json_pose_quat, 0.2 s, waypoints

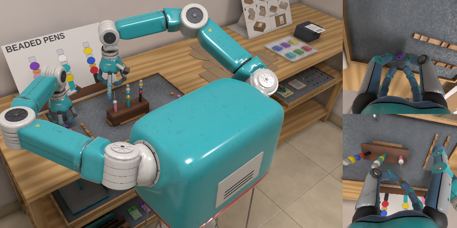R 480 33 191, 0 0 -100, 65 76 0, 8, tips 0 -10 111, 83 0 118, 0 11 111, -84 0 118. L 548 217 56, -1 -1 -100, -55 -84 2, 25, tips 0 19 123, 18 0 124, 0 -19 124, -18 0 123. Base. Camera -418 564 930, 56 -52 -65, -65 -76 6
{"right": {"position": [0.480, 0.033, 0.191], "rotation": [0.000, 0.346, 0.938, -0.002], "gripper": 0.008, "thumb": [0.000, -0.010, 0.111], "index": [0.083, 0.000, 0.118], "middle": [0.000, 0.011, 0.111], "ring": [-0.084, 0.000, 0.118]}, "left": {"position": [0.548, 0.217, 0.056], "rotation": [0.008, 0.958, -0.285, -0.001], "gripper": 0.025, "thumb": [0.000, 0.019, 0.123], "index": [0.018, 0.000, 0.124], "middle": [0.000, -0.019, 0.124], "ring": [-0.018, 0.000, 0.123]}, "base": [0.000, 0.000, 0.000]}

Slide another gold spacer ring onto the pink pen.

{"right": {"position": [0.478, 0.037, 0.190], "rotation": [0.000, 0.349, 0.937, -0.001], "gripper": 0.000, "thumb": [0.000, -0.009, 0.109], "index": [0.082, 0.000, 0.118], "middle": [0.000, 0.008, 0.108], "ring": [-0.083, 0.000, 0.118]}, "left": {"ring": [-0.019, 0.000, 0.123]}}
